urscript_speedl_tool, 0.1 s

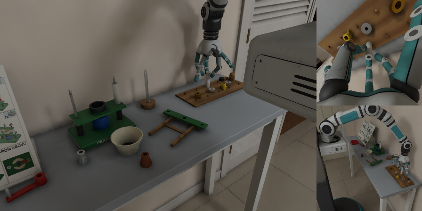R 204 363 912, 0 100 0, -60 0 80, 28, tips 0 -22 146, 113 -36 129, 13 18 146, -13 17 147, -112 -37 129. Base. Camera 1288, -2 49 87, 100 4 0

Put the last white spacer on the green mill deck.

speedl(in_tool([0.000, 0.000, 0.000, 0.00, 0.00, 0.00]), a=5)
rq_move(223)
set_thumb([0.000, 0.014, 0.000])
set_index([0.000, 0.000, 0.000])
set_middle([-0.019, -0.021, 0.001])
set_ring([0.015, -0.020, 0.001])
set_little([0.000, 0.000, 0.000])
set_base([0.000, 0.000, 0.00])
